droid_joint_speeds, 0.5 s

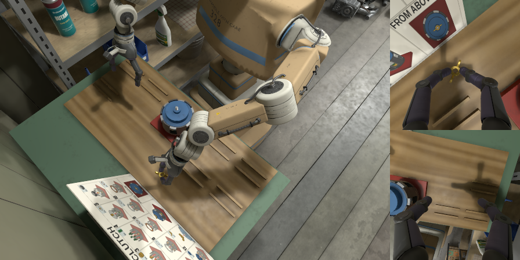R joints 128 6 -114 80 -68 24 -118, 498 -103 185, 25 7 -97, 24 -97 0, 93, tips 0 -55 146, 0 55 147. L joints 110 21 -130 68 -39 17 -154, 603 228 52, 36 -20 -91, -51 -86 -1, 15, tips 0 17 146, 0 -15 147. Torso joints 399. Base. Camera 711 500 970, -30 -32 -90, -76 65 2

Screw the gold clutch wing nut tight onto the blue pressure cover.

[-0.01, 0.01, -0.01, -0.02, -0.01, 0.01, 0.01, 0.26, 0.000, 0.000, 0.000, 0.000, 0.000, 0.000, 0.49, 0.10, 0.25, 0.76, -0.36, -0.13, 0.46, 1.00, 0.000, -0.006, -0.005, 0.000, 0.009, -0.006, 0.000, 0.000, 0.000, 0.000]
